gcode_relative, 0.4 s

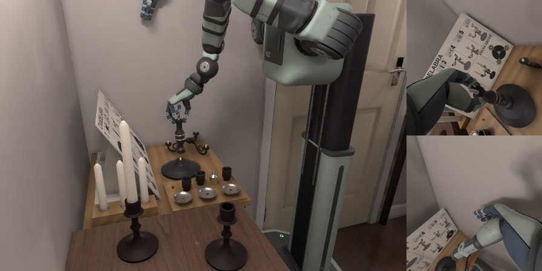R 517 -206 539, 32 34 -89, 20 -94 -28, 81, tips 13 -10 103, 18 89 104, 3 90 105, -11 90 102. L 433 -45 194, 0 0 -100, -99 16 0, 22, tips 13 -22 104, 19 -57 105, 4 -57 105, -8 -36 47. Base. Camera 515 883 515, -16 -91 -38, -98 18 -1

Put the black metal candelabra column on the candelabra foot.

T2 G91 G1 X0.5 Y-0.4 Z-3.8 A0.0 B0.0 C0.0 S7.9
